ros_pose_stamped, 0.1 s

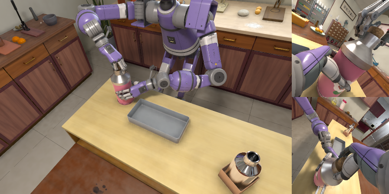R 486 -80 223, 0 -1 -100, 22 98 -1, 56, tips 15 11 125, 24 82 125, 6 82 125, -10 41 65. L 490 -73 96, 0 -94 -34, -100 2 -7, 95, tips 15 10 124, 21 -101 125, 4 -99 126, -12 -98 122. Base. Camera 1003 462 786, -54 -41 -73, -52 85 -10
right_pose: {position: {x: 0.4863, y: -0.0802, z: 0.2233}, orientation: {x: -0.111, y: -0.994, z: 0.005, w: 0.002}}
right_gripper: {position: 0.0560}
right_thumb: {thumb_x: 0.0150, thumb_y: 0.0109, thumb_z: 0.1246}
right_index: {index_x: 0.0236, index_y: 0.0820, index_z: 0.1253}
right_middle: {middle_x: 0.0059, middle_y: 0.0818, middle_z: 0.1252}
right_ring: {ring_x: -0.0098, ring_y: 0.0405, ring_z: 0.0648}
left_pose: {position: {x: 0.4904, y: -0.0725, z: 0.0963}, orientation: {x: 0.557, y: -0.599, z: 0.423, w: 0.390}}
left_gripper: {position: 0.0950}
left_thumb: {thumb_x: 0.0151, thumb_y: 0.0098, thumb_z: 0.1236}
left_index: {index_x: 0.0215, index_y: -0.1011, index_z: 0.1255}
left_middle: {middle_x: 0.0043, middle_y: -0.0993, middle_z: 0.1257}
left_ring: {ring_x: -0.0123, ring_y: -0.0984, ring_z: 0.1216}
base: {forward: 0.0000, left: 0.0000, turn_left: 0.000}

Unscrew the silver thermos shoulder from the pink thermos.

right_pose: {position: {x: 0.4865, y: -0.0799, z: 0.2240}, orientation: {x: -0.325, y: -0.946, z: 0.001, w: 0.000}}
right_gripper: {position: 0.0558}
right_thumb: {thumb_x: 0.0148, thumb_y: 0.0107, thumb_z: 0.1247}
right_index: {index_x: 0.0238, index_y: 0.0816, index_z: 0.1253}
right_middle: {middle_x: 0.0058, middle_y: 0.0816, middle_z: 0.1251}
right_ring: {ring_x: -0.0098, ring_y: 0.0406, ring_z: 0.0651}
left_pose: {position: {x: 0.4908, y: -0.0725, z: 0.0940}, orientation: {x: 0.556, y: -0.601, z: 0.425, w: 0.386}}
left_gripper: {position: 0.0794}
left_thumb: {thumb_x: 0.0121, thumb_y: -0.0353, thumb_z: 0.1247}
left_index: {index_x: 0.0207, index_y: -0.0706, index_z: 0.1284}
left_middle: {middle_x: 0.0041, middle_y: -0.0888, middle_z: 0.1257}
left_ring: {ring_x: -0.0123, ring_y: -0.0982, ring_z: 0.1216}
base: {forward: -0.0001, left: 0.0000, turn_left: 0.000}
